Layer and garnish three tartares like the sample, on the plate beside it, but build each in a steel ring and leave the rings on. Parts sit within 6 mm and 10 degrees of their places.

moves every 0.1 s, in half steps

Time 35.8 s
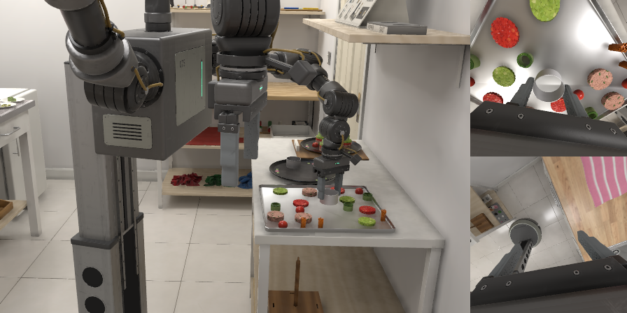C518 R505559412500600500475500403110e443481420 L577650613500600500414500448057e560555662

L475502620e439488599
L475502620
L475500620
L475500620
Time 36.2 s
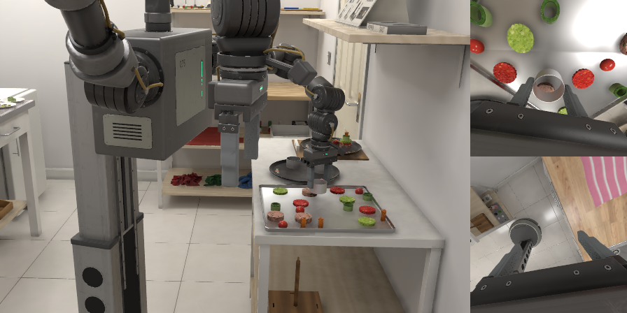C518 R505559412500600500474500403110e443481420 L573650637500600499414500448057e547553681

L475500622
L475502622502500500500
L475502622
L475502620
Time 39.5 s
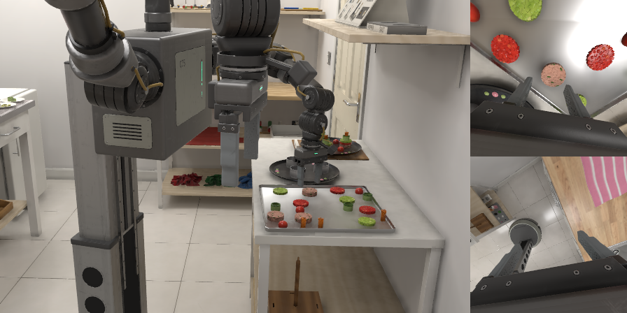C518 R505559412500600500475500403110e443481420 L568653645500600500414500448063e539553689

L505504478
L503502492
hold
hold
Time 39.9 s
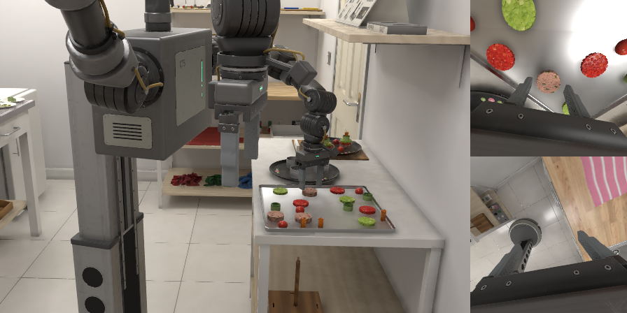C518 R505559412500600500475500403110e443481420 L568654642500600500414500448063e541554687

hold
L498510502
L498522504500500500497
L498526504
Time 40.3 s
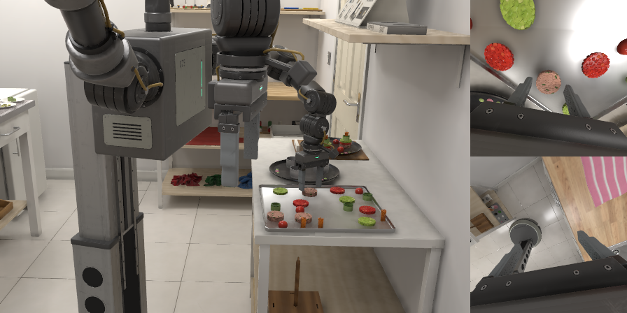C518 R505559412500600500475500403110e443481420 L568655642500600500414500448063e541555687

L500520502
L500510500500500500497
hold
L500500500500500500497
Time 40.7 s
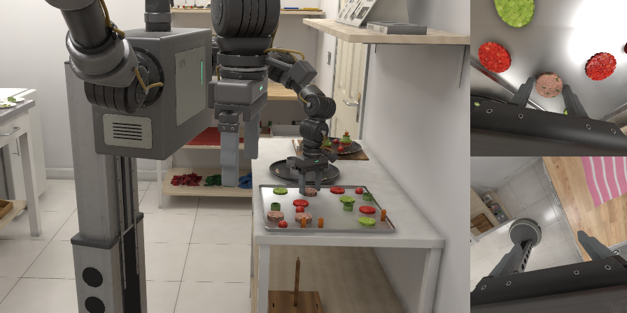C518 R505559412500600500475500403110e443481420 L568659642500600500414500448057e542557686

hold
L500500500500500500497
hold
L498500500500500500497
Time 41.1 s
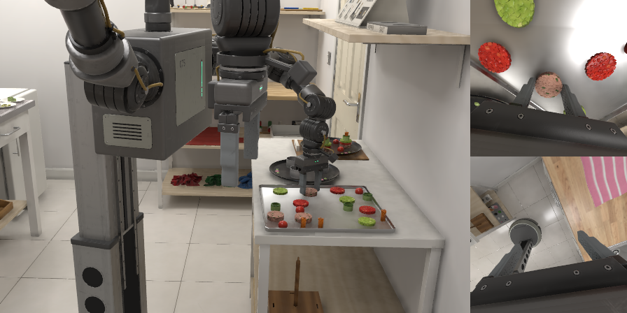C518 R505559412500600500475500403110e443481420 L568659642500600500414500448051e542557686

hold
hold
L500488500
L500466504
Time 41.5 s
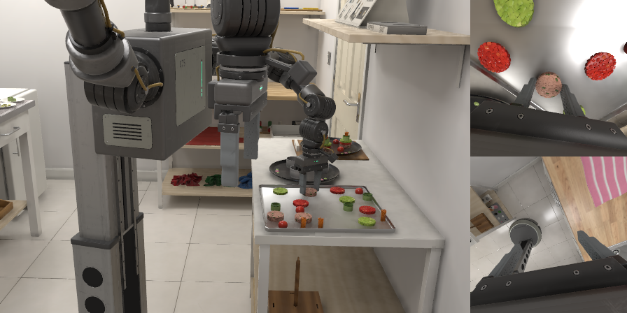C518 R505559412500600500475500403110e443481420 L568659642500600500414500448049e541556686

L499448522498500498497e479468524
L497448558500500500496
L493462592500500500509
L490476614500500500497
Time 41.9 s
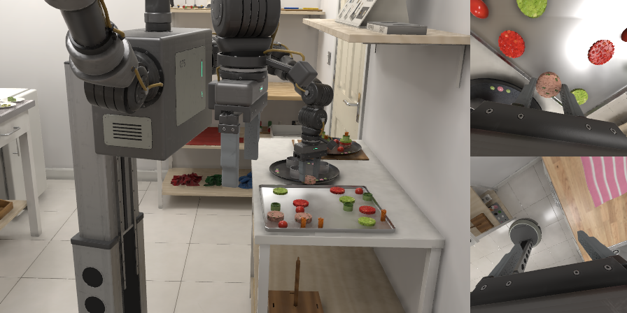C518 R505559412500600500475500403110e443481420 L567649652500600500414500448047e534550693

L489488622500500500496
L491494624500500500509
L491494624500500500509
L491494626
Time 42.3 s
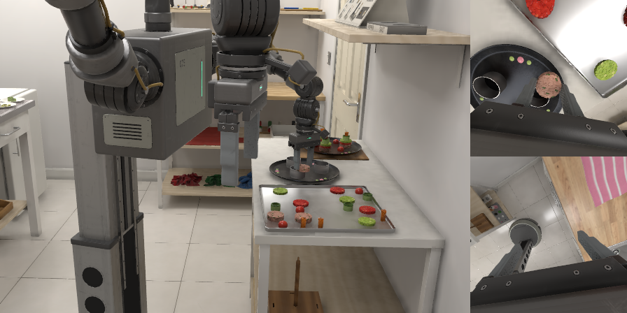C518 R505559412500600500475500403110e443481420 L565647676500600499414500448047e520548703

L491494626
L491494624
L492494616
L491494604
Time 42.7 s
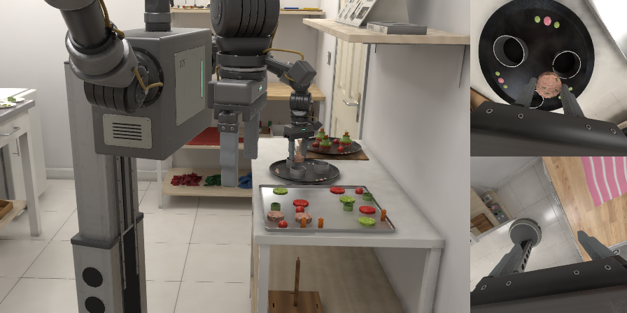C518 R504559412500600500474500403110e443481420 L563646700500600499414500448047e511547707

L494496584
L497496560
L498498536
hold
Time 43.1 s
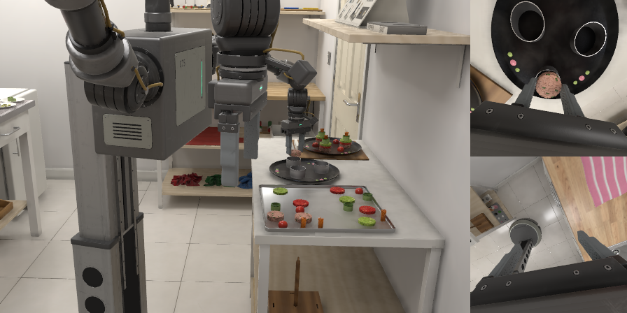C518 R505559412500600500475500403110e443481420 L562645712500600499414500448047e509546707

hold
hold
L500514500
L498528500
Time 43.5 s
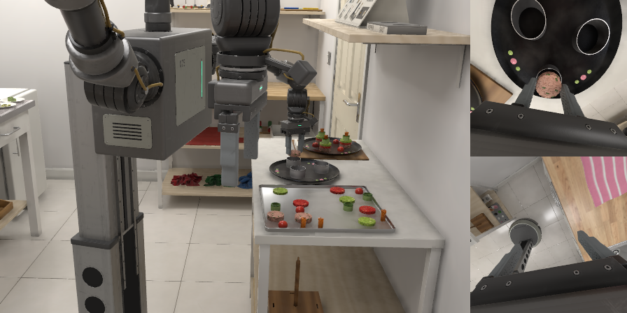C518 R504559412500600500475500403110e443481420 L562647713500600500414500448047e509547707

L498532500
L500526500500500500513
hold
L500504500
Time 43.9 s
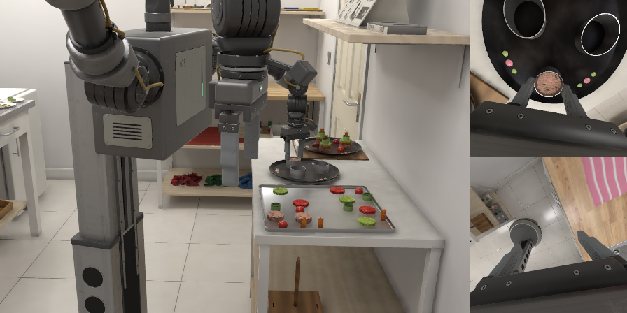C518 R505559412500600500475500403110e443481420 L562651713500600500414500448054e511548706

hold
L500496500
L500482498
L499466490
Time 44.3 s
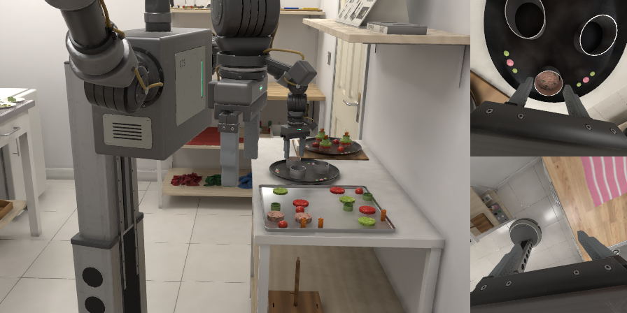C518 R505559412500600500475500403110e443481420 L562649713500600500414500448060e511548706

L499464462
L497476429
L494490403
L493498390
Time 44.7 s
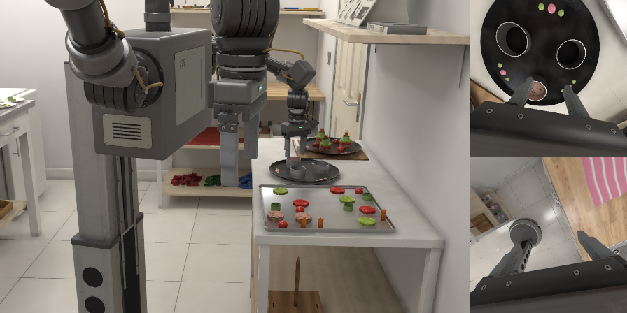C518 R504559412500600500474500403110e443481420 L561645699500600500414500448060e509546707

L494504382
L495506380
L492506382e544504483
L492504382e551506478
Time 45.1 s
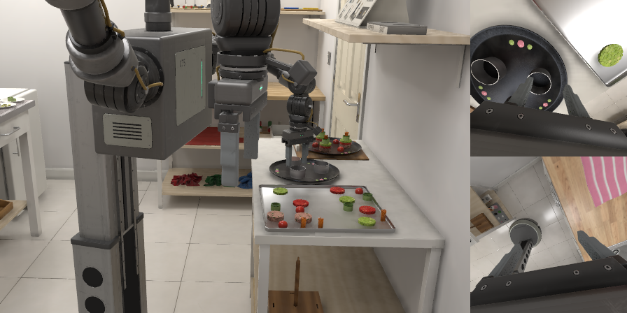C518 R505559412500600500474500403110e443481420 L560646679500600500414500448060e514547705

L495504380e560506471
L492506382e569510462
L492504382
L494504384
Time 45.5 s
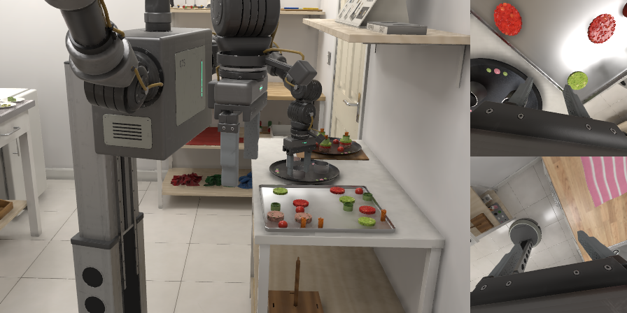C518 R505559412500600500474500403110e443481420 L559647653500600500414500448060e527549698

L492504382
L493504380
L492504382
L493506380e586516410
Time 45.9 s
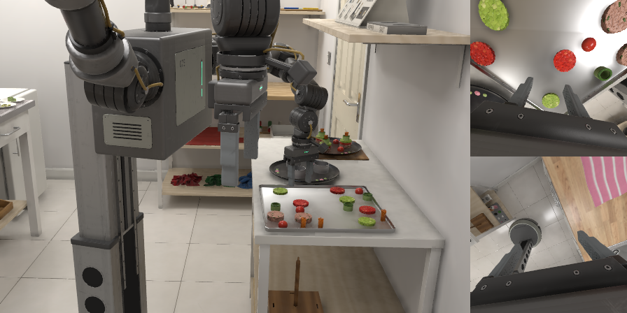C518 R505559412500600500475500403110e443481420 L558648630500600500414500448060e543553686

L494506384
L494504382
L492504382e570514388
L494504386e567496381
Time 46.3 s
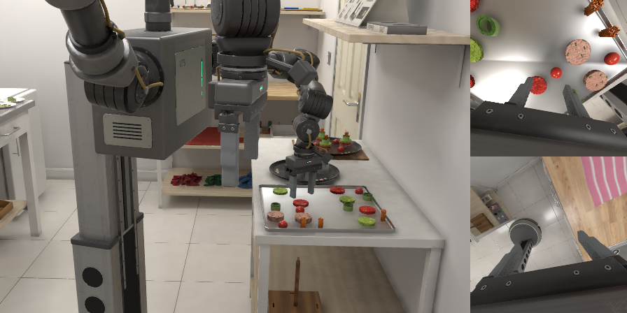C518 R505559412500600500475500403110e443481420 L556649608500600500414500448060e558556666

L494504399e554494390
L494502415e538498404
L496502435
L497502455
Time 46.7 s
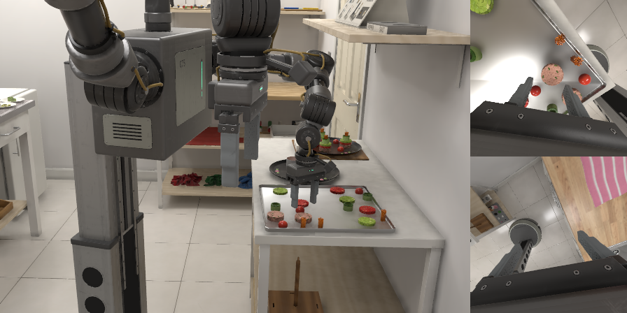C518 R505559412500600500475500403110e443481420 L556649593500600500414500448060e567555646

L498502480
L499500494
hold
hold
hold
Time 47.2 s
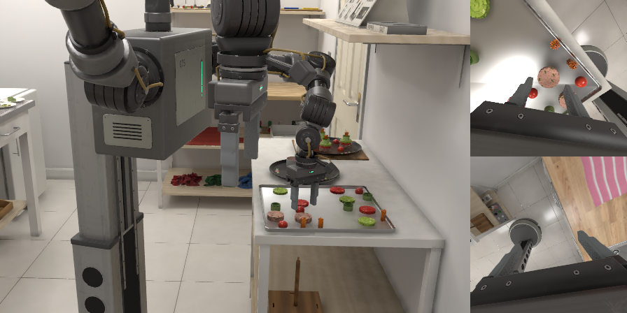C518 R505559412500600500475500403110e443481420 L556650590500600500414500448060e567555644

L500522500
L500542500500500500497
L500550500
L502538500
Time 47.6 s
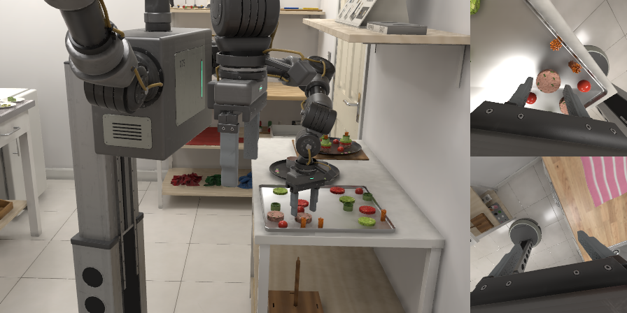C518 R505559412500600500475500403110e443481420 L556656590500600500414500448058e567560643

L500522500500500500497
hold
hold
L500500500500500500497
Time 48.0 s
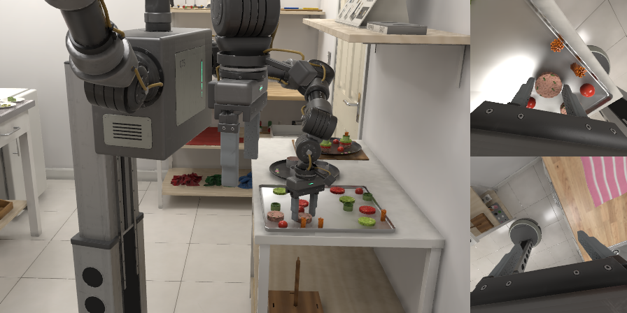C518 R505559412500600500475500403110e443481420 L556659590500600500414500448055e566562643

hold
L500500500500500500497
L500500500
L500496500
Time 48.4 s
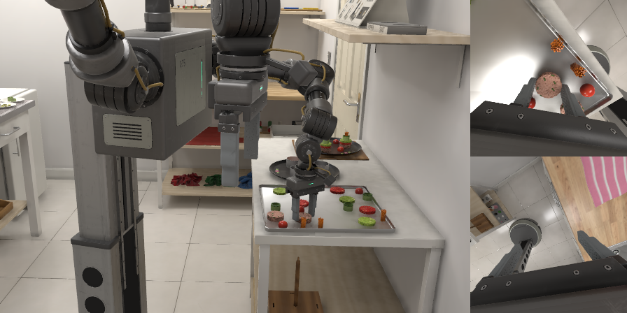C518 R505559412500600500475500403110e443481420 L556659590500600500414500448050e566562643

L500478502500500500497
L501460506
L508456531
L517466561
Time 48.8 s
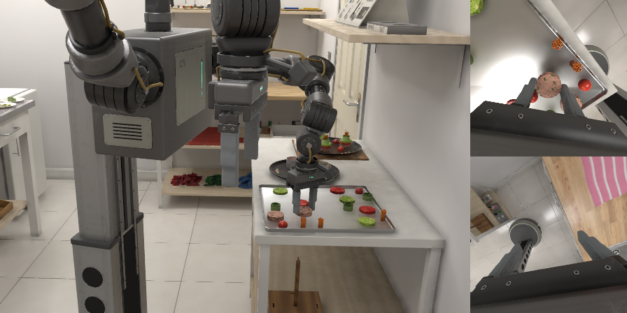C518 R505559412500600500475500403110e443481420 L556654590500600500414500448048e566558646

L527480590e470468593
L531488609
L534492617
L532494617
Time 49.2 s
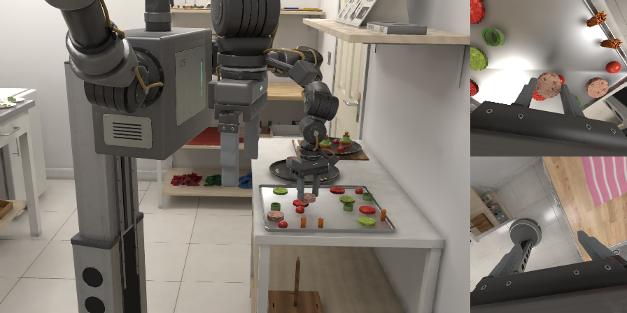C518 R505559412500600500475500403110e443481420 L562650611500600500414500448048e559553665

L534494615
L534494615
L534494617e438478577
L534494615
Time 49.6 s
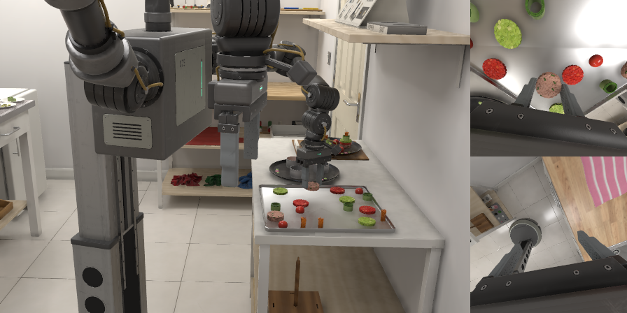C518 R505559412500600500475500403110e443481420 L568649634499600500414499448048e547550682

L534494617
L534494617
L534494617
L534494615
